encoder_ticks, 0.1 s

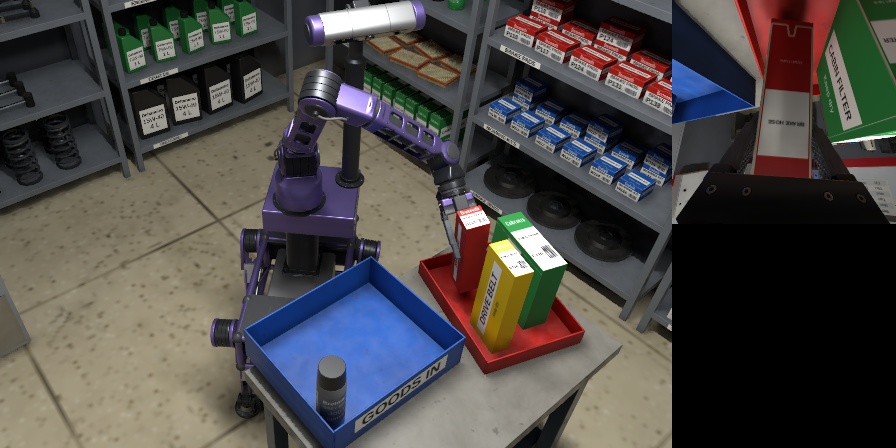R joints -16 30 69 119 86 -57 -60, 304 470 197, 66 36 -66, -36 92 13, 60. Torso joints 49. Camera 1466 238 1306, -74 -6 -67, -11 99 2
1870,2384,2832,3401,3030,1397,1370,60,49

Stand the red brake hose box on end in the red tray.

1802,2405,2783,3408,2951,1355,1362,49,49
